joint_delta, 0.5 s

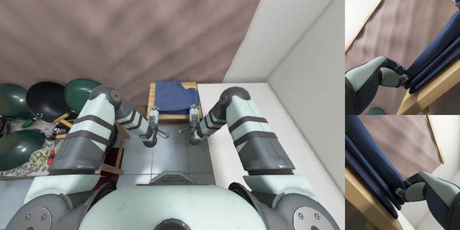R joints 94 0 14 104 -18 108 -37, 544 -125 46, 84 -14 -53, 54 3 84, 0, tips 22 37 103, 17 52 107, 6 46 105, -11 40 102. L joints 95 3 24 109 14 104 -7, 527 91 47, 81 -6 -58, -58 -2 -81, 0, tips 14 -38 103, 19 -50 106, 5 -48 106, -11 -42 103. Torso joints 653. Base. Head 0 57. Camera 124 0 632, 54 0 -84, 0 -100 0

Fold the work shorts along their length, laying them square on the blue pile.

R506503503505500500498500t491496501i500495498m498500499r500507500 L506503501505500495500500t499505501i498504499m498501499r500495500 B500500500 E501500
